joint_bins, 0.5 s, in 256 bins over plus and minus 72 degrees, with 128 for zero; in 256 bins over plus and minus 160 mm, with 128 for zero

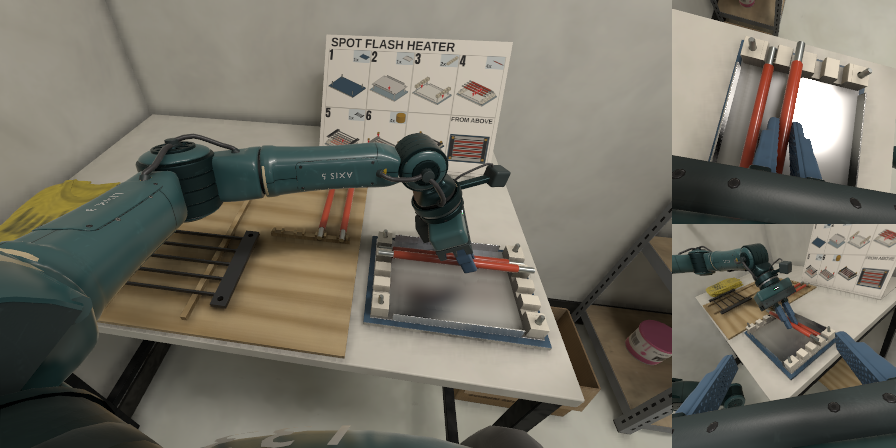R joints 17 33 17 109 -78 93 -47, 436 -244 196, 29 91 -31, 95 -30 0, 110. L joints 73 26 -80 88 -98 61 -15, 520 -6 55, 15 -50 -85, -96 -29 0, 13. Torso joints 337. Base. Camera 104 35 470, 66 31 -68, 43 -90 0

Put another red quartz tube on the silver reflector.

128 128 128 128 128 128 128 255 126 128 127 127 127 126 127 21 128 128 128 128
